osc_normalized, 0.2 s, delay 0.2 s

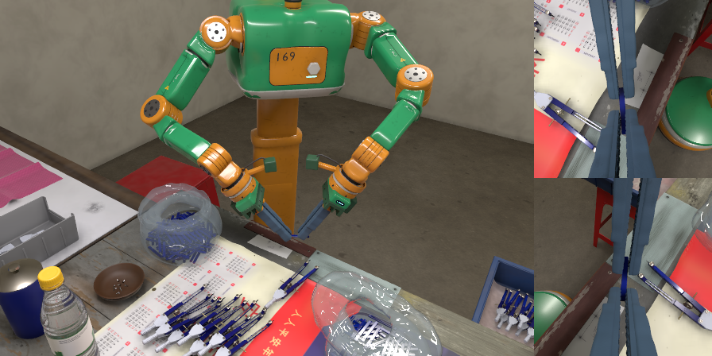R 368 -72 818, 17 62 -76, 97 -25 0, 5. L 379 -34 826, -13 -48 -87, -97 25 1, 5. Camera 1067 -247 1412, -83 16 -53, 18 98 1

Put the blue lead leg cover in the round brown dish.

[-0.003, -0.002, 0.000, 0.000, 0.000, 0.000, 0.89, 0.002, -0.002, 0.002, 0.003, 0.002, -0.001, 0.37]
